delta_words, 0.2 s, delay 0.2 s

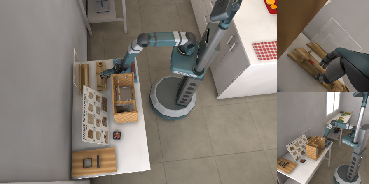R -286 1615 840, -42 91 -5, -90 -42 -13, 27, tips 15 26 124, 21 68 126, 4 68 125. Base. Camera 2426, 1 92 40, 100 -1 0

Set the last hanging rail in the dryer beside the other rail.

R right 0 tipaway 0 close 10t500505500i500495500m500495500 B500500500
